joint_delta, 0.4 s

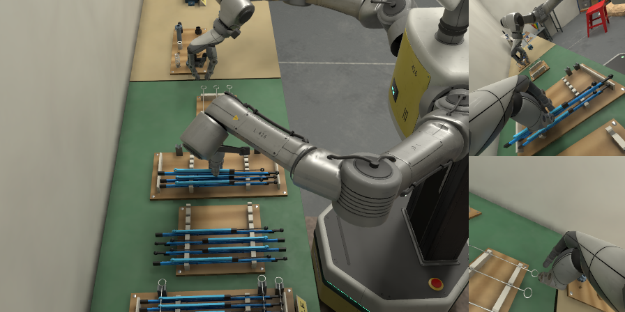R joints 56 62 -37 100 -118 74 -129, 667 -230 50, 2 21 -98, 100 -7 0, 4, tips 16 36 134, 17 65 136, 7 47 80, -11 43 72. L joints 90 66 -80 97 131 -61 -52, 632 192 80, 0 0 -100, 4 100 0, 1, tips 17 -41 134, 26 -58 135, 6 -58 135, -11 -46 61. Torso joints 503. Base. Camera 622 1062 1002, -3 -70 -71, -100 4 0

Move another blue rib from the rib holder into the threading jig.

R500500500501500500500499t500501499i499500500m500500500r500500500 L498465498517471538542499t501490497i499505498m500503498r500500500 B500500500
